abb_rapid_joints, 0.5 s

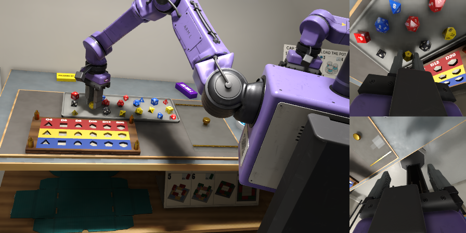R joints 120 19 86 108 86 105 -126, 358 20 1113, 0 0 -100, 0 -100 0, 94. L joints 135 32 -45 86 33 -51 -79, 357 648 904, 0 0 -100, -42 -91 0, 26. Torso joints 769. Base. Camera -661 319 1519, 86 3 -50, 15 -97 19
T_ROB_R: MoveAbsJ [120.4,19.3,85.6,108.4,86.0,105.1,-125.9], vmax, fine, tool0;
T_ROB_R: g_MoveTo 94.0;
T_ROB_L: MoveAbsJ [135.3,32.4,-45.5,86.1,33.4,-50.7,-79.0], vmax, fine, tool0;
T_ROB_L: g_MoveTo 26.3;
Set_torso [769.3];
Set_base [0.0,0.0,0.0];

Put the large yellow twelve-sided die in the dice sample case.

T_ROB_L: MoveAbsJ [151.9,25.7,-53.4,107.2,26.3,-43.3,-95.5], vmax, fine, tool0;
T_ROB_L: g_MoveTo 21.4;
